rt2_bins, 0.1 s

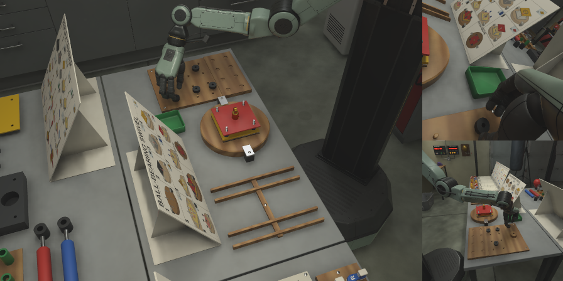R 517 -491 49, 0 0 -100, 97 25 0, 40, tips 19 27 149, 31 86 150, 8 86 150, -13 49 79. Base. Camera 1275 382 1071, -49 -45 -75, -67 75 -2

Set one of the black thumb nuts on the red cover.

0 128 128 127 128 128 128 167 128 128 128 128 128 128 128 128 128 128 128 128 128 128 128
